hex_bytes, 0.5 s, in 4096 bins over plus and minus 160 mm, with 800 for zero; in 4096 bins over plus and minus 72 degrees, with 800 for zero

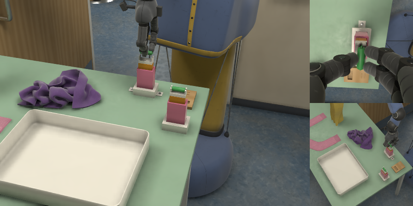R -16 625 1151, 0 100 0, 25 0 97, 8, tips 0 -16 177, 15 14 178, -15 14 178. Camera 803, 1 60 80, 100 -2 0

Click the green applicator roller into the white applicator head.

8067FC8A37F17FD7F0FFF800800800800800800800800800
